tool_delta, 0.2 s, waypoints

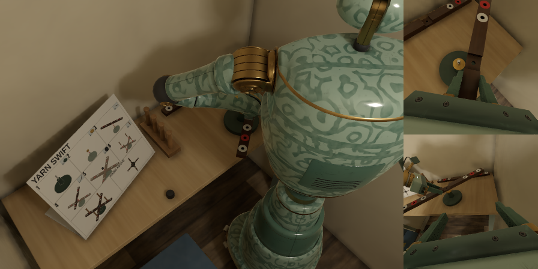R 494 1036 949, -68 49 54, 62 0 78, 110. L 198 1129 965, 14 82 55, 97 -1 -24, 36. Base. Camera 1261, 0 80 60, 100 0 0

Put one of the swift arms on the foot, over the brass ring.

R500500500 L501488500499501500490
